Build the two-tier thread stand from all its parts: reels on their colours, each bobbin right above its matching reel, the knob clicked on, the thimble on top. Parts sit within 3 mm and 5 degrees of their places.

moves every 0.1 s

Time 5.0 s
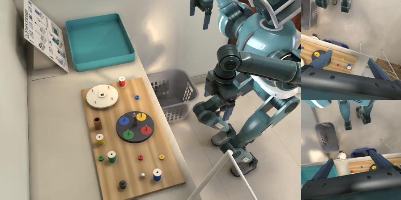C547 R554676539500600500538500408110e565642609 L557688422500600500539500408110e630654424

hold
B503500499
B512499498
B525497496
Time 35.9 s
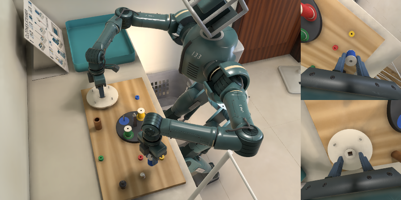C547 R442745496500600500530500405048e468688566 L500738403500600500562500421030e576686386

L477473542
L477476543
L476478545
L475481546
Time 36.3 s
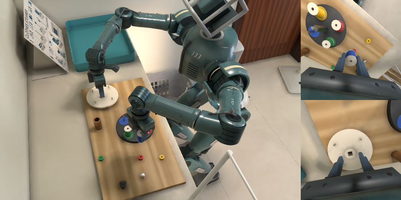C547 R442745496500600500530500405048e468688566 L490728422500600500562500421030e561677391

L475484546e464480519
L475487547e465480522
L475491547e464484525
L474500548e463489527
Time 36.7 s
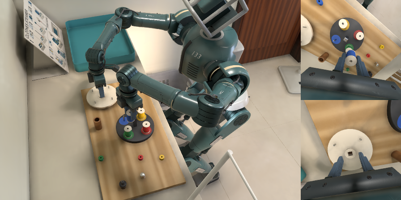C547 R442745496500600500530500405048e468688566 L479723443500600500562500421030e545669401

L475509545
L480521537
L486530526
L492528513
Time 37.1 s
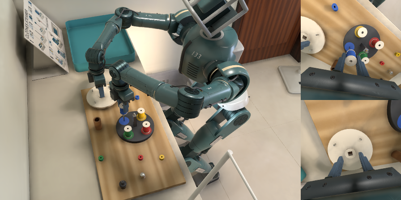C547 R442745496500600500530500405048e468688566 L472733458501600500562500421030e531670410

L497521504
L500512501
hold
hold
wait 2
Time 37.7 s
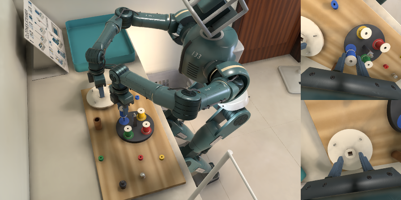C547 R442745496500600500530500405048e468688566 L471737459500600500562500421030e529672410

L500502500
L500504500
L500506500
L500508500
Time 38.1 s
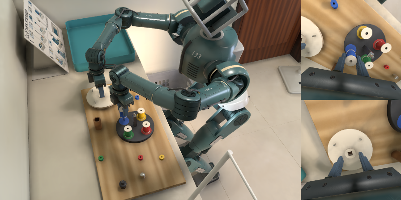C547 R442745496500600500530500405048e468688566 L471739458500600500562500421030e529673410

L500513500
L500516500
L500515500
L500513500e498502501
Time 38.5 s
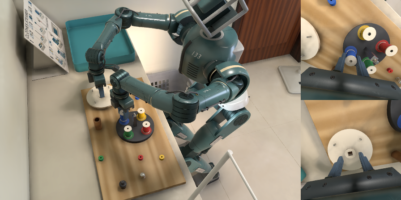C547 R442745496500600500530500405048e468688566 L471745459500600500562500421030e528676410

L500510500
L500506500
L500504500
hold
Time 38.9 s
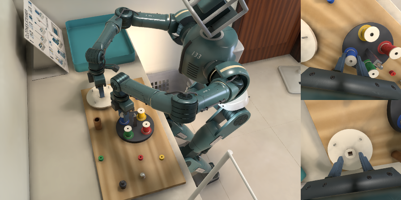C547 R442745496500600500530500405048e468688566 L471748459500600500562500421030e527676410

hold
L500500500500500500514
hold
hold
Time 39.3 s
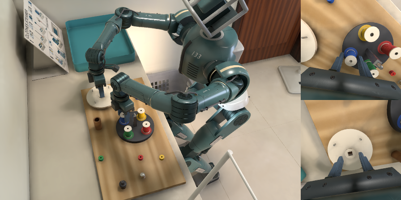C547 R442745496500600500530500405048e468688566 L471748459500600500562500421044e527676410

hold
L500493500
L500480500
L493470498
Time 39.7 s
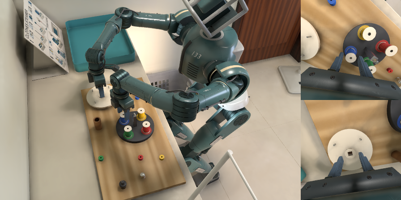C547 R442745496500600500530500405048e468688566 L471742458500600500562500421044e528675410

L482467496
L471475493
L461489491
L457501489
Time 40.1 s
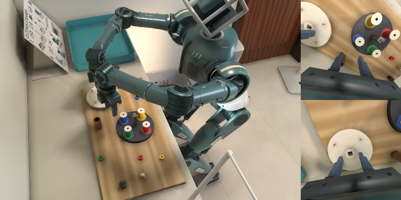C547 R442745496500600500530500405048e468688566 L457734455500600500562500421044e523674416

L458509489
L466512492e480512522
L476512494
L486509496
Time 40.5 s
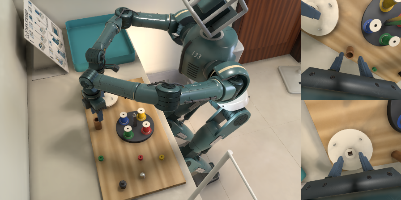C547 R442745496500600500530500405048e468688566 L444738452500600500562500421044e515679425

hold
hold
hold
hold
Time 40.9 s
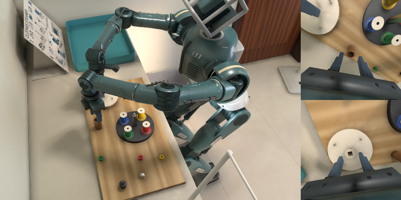C547 R442745496500600500530500405048e468688566 L443739452500600500562500421044e514680426

L500506500
L500513501
L500518500
L500518500
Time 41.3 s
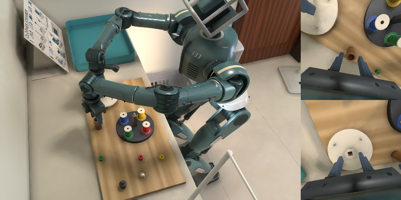C547 R442745496500600500530500405048e468688566 L443745452500600500562500421044e514682425

L500516500
L500511500
L500505500
hold
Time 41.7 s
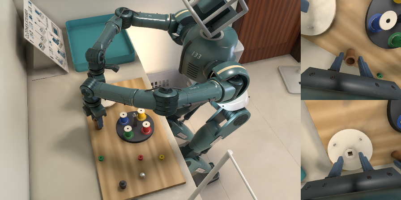C547 R442745496500600500530500405048e468688566 L443749452500600500562500421044e513684425

hold
L500500500500500500480
hold
hold
hold
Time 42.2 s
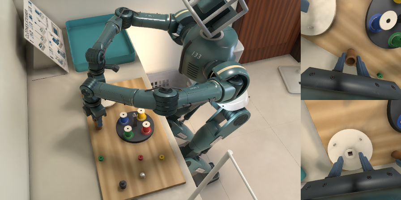C547 R442745496500600500530500405048e468688566 L443749452500600500562500421031e513684425

hold
hold
L502494500500500500492
L506484500
L515473500
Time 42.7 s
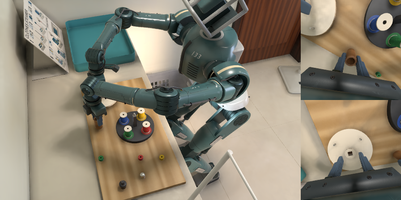C547 R442745496501600500530500405048e468688566 L444746452500600500562500421031e514683424

L526466501
L535464501e526473479
L540467500
L543470500
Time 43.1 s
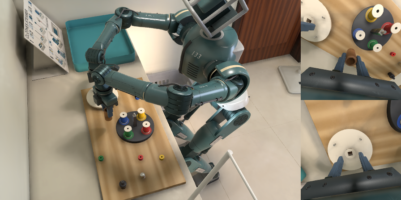C547 R442744496501600500530500405048e468688566 L458731452499600500562500421031e525672415

L545473501
L545477500
L543484500e530489483
L535494500
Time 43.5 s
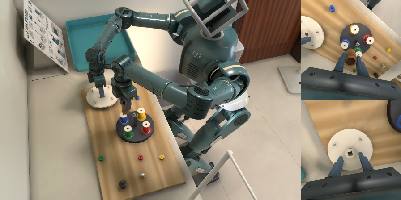C547 R442745496501600500530500405048e468688566 L477721452499600500562500421031e538666406

L522504501
L511508501
hold
hold
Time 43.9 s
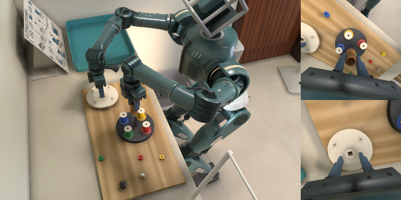C547 R442745496501600500530500405048e468688566 L484722452500600500562500421031e542667404

hold
L500503499
L500505499
L500506500
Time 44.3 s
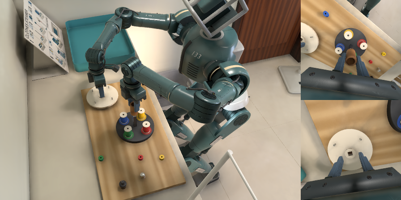C547 R442745496500600500530500405048e468688566 L484724452500600500562500421031e542667403

L500508500
L500512500
L500516500
L500522500
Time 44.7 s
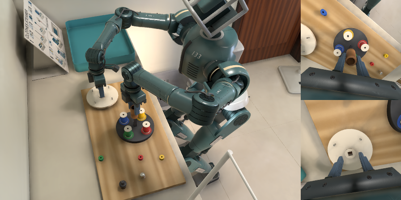C547 R442745496500600500530500405048e468688566 L484730452500600500562500421031e541669403

L499528500
L500529500e497508498
L500526500
L500518500
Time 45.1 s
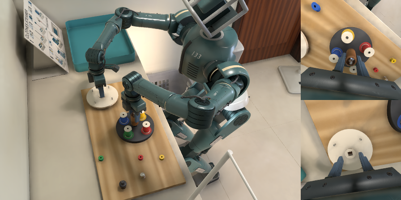C547 R442745496500600500530500405048e468688566 L484742452500600500562500421031e539673402

L500513500
L500509500
L500506500
L500503500
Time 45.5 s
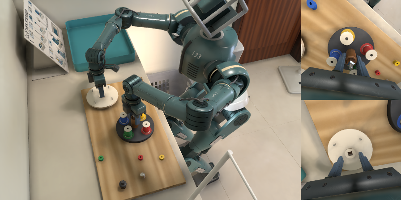C547 R442744496500600500530500405048e468688566 L484745452500600500562500421031e538675402

hold
hold
L500501500500500500512
hold
hold
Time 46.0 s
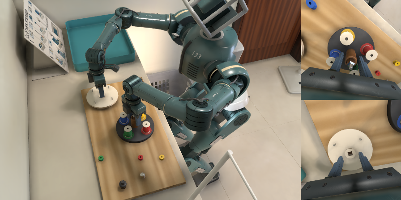C547 R442745496500600500530500405048e468688566 L484745452500600500562500421043e538675402

hold
L500492500
L500479500
L500467499
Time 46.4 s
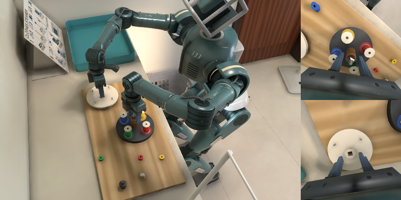C547 R442745496500600500530500405048e468688566 L484739452500600500562500421043e539674402

L501457498e509482503
L503464488
L506483472
L508504459
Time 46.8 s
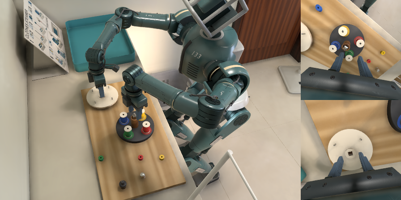C547 R442745496500600500530500405048e468688566 L485728443500600500562500421043e545670400

L508517457
L508524459e523517483
L508528461e521516486
R501504500 L507529462e521517487
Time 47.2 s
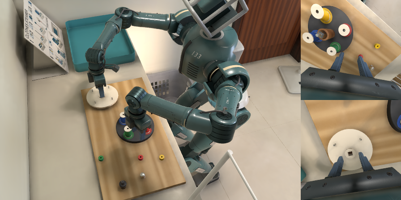C547 R442745496500600500530500405048e468688566 L489738425500600500562500421043e555677392

R502510502 L507531463e518518489
R502513502 L506529468
R501512501 L505523476
R501508500 L503515486
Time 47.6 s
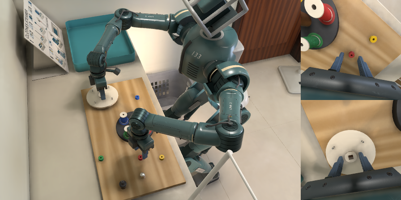C547 R442750497500600500530500405048e468690566 L491750413500600500562500421043e562684388

R500504500 L501507495
L500501499
R500500500
hold
R500500500500500500478
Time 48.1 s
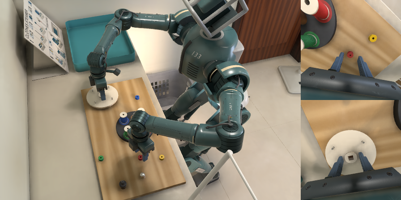C547 R442750497500600500530500405048e468691566 L491751412500600500562500421043e562685388

hold
hold
hold
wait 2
R501494499
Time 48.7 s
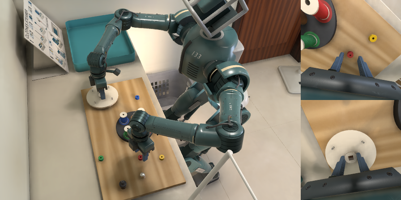C547 R442750497500600500530500405035e468691566 L491751412500600500562500421043e562685388

R503485497
R509475491
R517468482
R523468475
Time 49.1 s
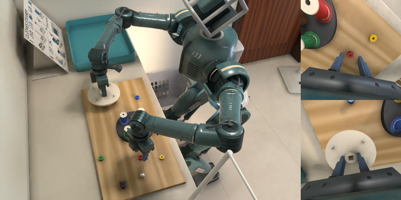C547 R446741492500600500530500405035e469686563 L491751412500600500562500421043e562685388

R527473471e508482476
R529477469
R530480467
R531483467
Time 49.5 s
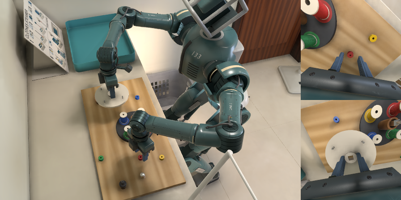C547 R459730479500600500530500405035e472680552 L491751412500600500562500421043e562685388

R531485467
R532487466
R533490465
R531494467
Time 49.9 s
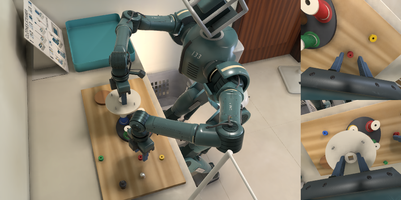C547 R472725463500600500530500405035e479677537 L491751412500600500562500421043e562685388

R528499470
R522505476
R514509485
R507509493
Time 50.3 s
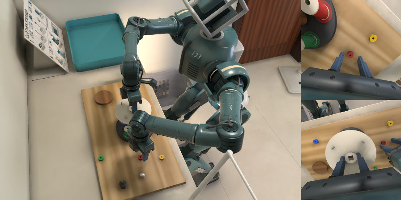C547 R482726453500600500530500405035e485678527 L491751412500600500562500421043e562685388

hold
hold
hold
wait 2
R499500501
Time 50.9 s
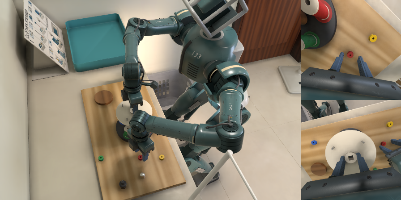C547 R483727452500600500530500405035e485679527 L491751412500600500562500421043e562685388

hold
hold
hold
R501501499500499500500
R502504499
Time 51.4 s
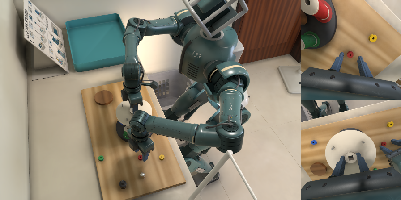C547 R483728452500600500531500405035e485679527 L491751412500600500562500421043e562685388

R501506499
R500507500
R500511500
R501514500
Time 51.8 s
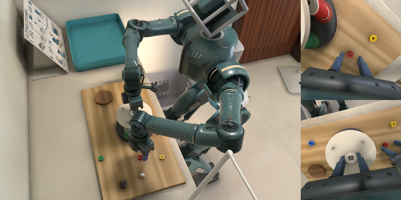C547 R483732452500600500531500405035e484681527 L491751412500600500562500421043e562685388

R501512500
R500508500
R500504500
R500501500
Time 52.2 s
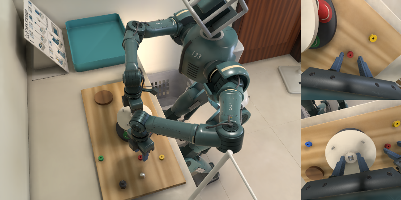C547 R483736452500600500531500405035e483683527 L491751412500600500562500421043e562685388

hold
hold
R500501500500500500512
hold
hold
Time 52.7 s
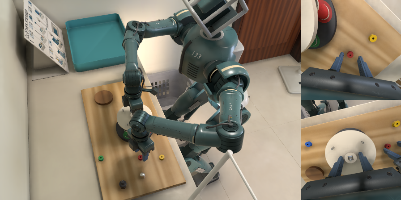C547 R483736452500600500531500405047e483683527 L491751412500600500562500421043e562685388

hold
R500493500
R500481500
R500476510 L500500500
